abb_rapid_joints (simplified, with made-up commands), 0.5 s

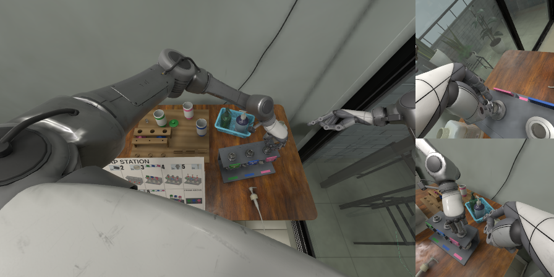R joints 35 44 -21 85 93 -84 -9, 619 -262 300, -47 33 -82, 68 73 -10, 0, tips 27 85 103, 30 114 134, 5 43 70, -11 40 63. L joints 71 21 -102 64 -52 28 112, 576 -102 178, 5 0 -100, 9 100 0, 8, tips 17 -39 134, 25 -62 135, 7 -63 135, -11 -46 60. Torso joints 913. Base. Head 22 58. Camera 122 24 847, 49 20 -85, 37 -93 0
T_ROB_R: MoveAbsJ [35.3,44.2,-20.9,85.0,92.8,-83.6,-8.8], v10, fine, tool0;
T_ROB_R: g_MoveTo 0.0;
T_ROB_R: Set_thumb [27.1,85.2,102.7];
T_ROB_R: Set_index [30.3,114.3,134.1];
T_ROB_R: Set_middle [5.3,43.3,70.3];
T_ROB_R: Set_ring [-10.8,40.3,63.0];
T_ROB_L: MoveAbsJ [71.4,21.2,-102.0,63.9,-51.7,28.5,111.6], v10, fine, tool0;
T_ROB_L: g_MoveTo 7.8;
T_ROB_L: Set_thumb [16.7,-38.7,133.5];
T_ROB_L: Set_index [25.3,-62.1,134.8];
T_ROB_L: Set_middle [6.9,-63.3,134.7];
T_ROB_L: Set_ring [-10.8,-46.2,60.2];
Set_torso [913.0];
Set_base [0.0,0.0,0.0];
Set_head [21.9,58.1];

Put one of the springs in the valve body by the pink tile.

T_ROB_R: Set_thumb [27.4,85.6,102.1];
T_ROB_R: Set_index [30.8,118.2,131.8];
T_ROB_R: Set_middle [5.6,43.2,70.0];
T_ROB_R: Set_ring [-10.8,40.1,63.7];
T_ROB_L: MoveAbsJ [70.0,21.2,-101.2,63.1,-51.1,29.2,109.9], v20, fine, tool0;
T_ROB_L: g_MoveTo 0.0;
T_ROB_L: Set_thumb [15.7,-48.8,130.5];
T_ROB_L: Set_index [24.3,-57.7,133.2];
T_ROB_L: Set_middle [6.7,-58.3,132.7];
T_ROB_L: Set_ring [-10.7,-46.0,60.5];
